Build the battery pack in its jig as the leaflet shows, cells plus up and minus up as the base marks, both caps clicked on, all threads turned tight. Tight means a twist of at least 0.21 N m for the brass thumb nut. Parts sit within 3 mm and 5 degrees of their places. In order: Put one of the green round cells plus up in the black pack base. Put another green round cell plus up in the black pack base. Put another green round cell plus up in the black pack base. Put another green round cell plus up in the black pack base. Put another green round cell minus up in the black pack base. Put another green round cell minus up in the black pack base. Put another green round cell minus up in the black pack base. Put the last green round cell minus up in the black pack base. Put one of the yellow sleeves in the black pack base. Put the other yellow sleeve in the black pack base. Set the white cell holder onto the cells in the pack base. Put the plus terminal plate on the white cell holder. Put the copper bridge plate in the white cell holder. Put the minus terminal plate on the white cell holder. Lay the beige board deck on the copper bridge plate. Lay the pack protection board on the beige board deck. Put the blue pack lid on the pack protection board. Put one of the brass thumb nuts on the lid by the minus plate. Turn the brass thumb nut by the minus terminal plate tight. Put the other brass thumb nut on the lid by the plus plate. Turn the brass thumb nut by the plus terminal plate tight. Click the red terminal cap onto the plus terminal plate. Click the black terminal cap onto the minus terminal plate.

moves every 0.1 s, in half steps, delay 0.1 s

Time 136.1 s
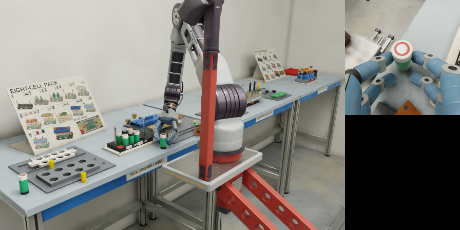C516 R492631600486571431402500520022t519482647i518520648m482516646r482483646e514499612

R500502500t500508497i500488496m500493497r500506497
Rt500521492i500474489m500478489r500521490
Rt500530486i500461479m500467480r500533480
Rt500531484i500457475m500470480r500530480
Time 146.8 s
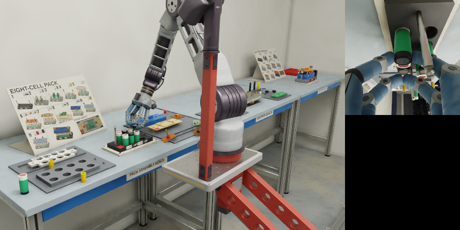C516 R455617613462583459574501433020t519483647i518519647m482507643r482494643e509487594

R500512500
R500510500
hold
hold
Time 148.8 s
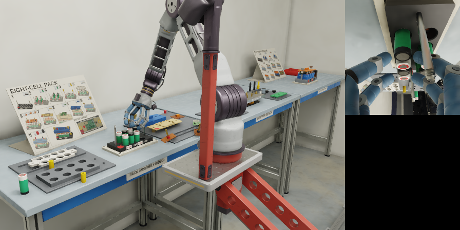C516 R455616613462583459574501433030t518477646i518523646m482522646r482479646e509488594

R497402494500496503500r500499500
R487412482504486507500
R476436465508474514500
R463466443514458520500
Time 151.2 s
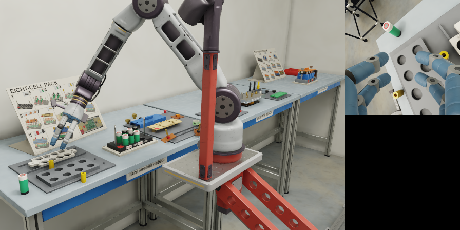C516 R398607525467574441459545580038t518473646i518527647m482527646r482473647e481488553

R446514418517446542500
R448514416515448544500
R451514422515450541500
R459518436513460535500
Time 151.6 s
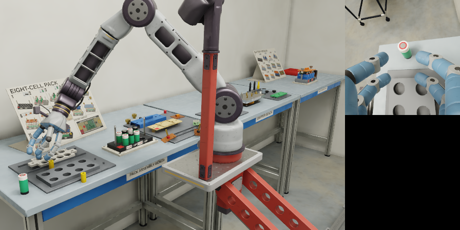C516 R387610508468572438422517560038t518473646i518527647m482527646r482473647e472495545

R470524453510470527500
R483534475504484516500
R492536489501492507500
R499522499
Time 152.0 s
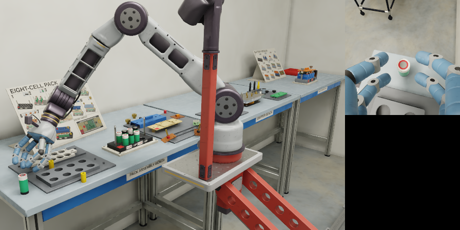C516 R382615500468571437411501545038t518473646i518527647m482527646r482473647e466501540

hold
R500500500
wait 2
R501516501
R501534501
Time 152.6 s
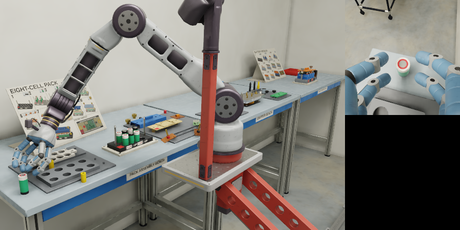C516 R381617499468570436410500544038t518473646i518527647m482527646r482473647e464503540

R501550501500502500500
R500552500
R500546500
R500532500t500501500i500498500m500499500r500502500
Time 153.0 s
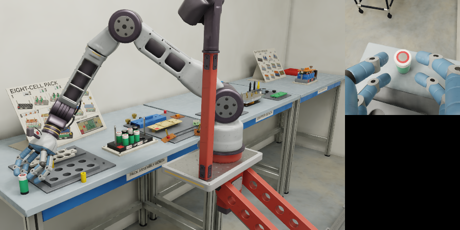C516 R381626500468570437411500545038t518473646i518527647m482527646r482473647e460508540

R501516501t500505500i500495500m500495500r500505500
R500508500t500508500i500491500m500492500r500508500
R500504500t500511500i500489500m500489500r500511500
Rt500511500i500489500m500489500r500511500
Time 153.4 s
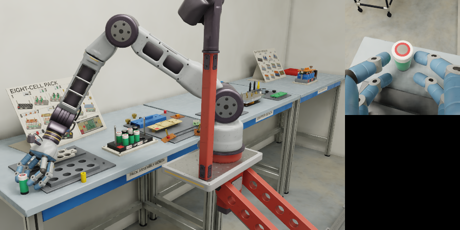C516 R382630500468570437411500545030t518477646i518523647m482523647r482477647e458511540

Rt500506498i500490497m500491497r500509497
Rt500515492i500475487m500479489r500521489
R500502500t500525486i500462477m500470480r500531480
Rt500526486m500474483
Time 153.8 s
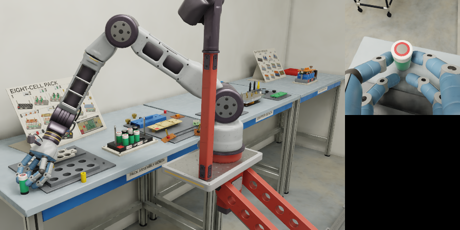C516 R382631500468570437411500545021t518481647i518518647m482509643r482491643e458511540

R500496500t500530485i500462478m500475485r500525485
R501478501501500499500
R504456504503500497500
R518448516510500493500t500529485i500461477
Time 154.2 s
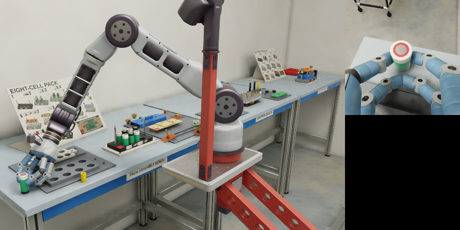C516 R382629500468571437411500545019t518482646i518517646m482505641r482495641e459510540

R535454530517502486500
R554468545525502480500
R565482557531504475500
R571492562537504472500
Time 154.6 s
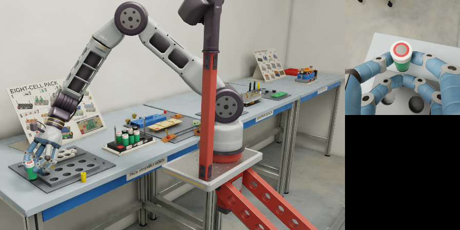C516 R389621506474580445411503546019t518482646i518517646m482505641r482495641e467500540

R571494562537504472500
R572494564537504472500
R573492562538504470500
R573494562540504472500
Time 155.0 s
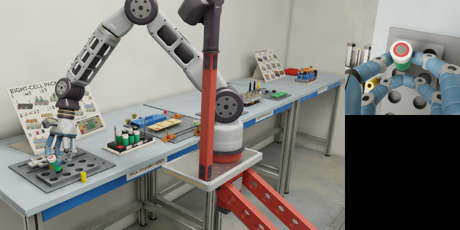C516 R404619519490594468414508550019t518482646i518517646m482505641r482495641e475492540

R573496562541504473500
R573496562541504473500
R572496561540506472500
R573496562540506475500
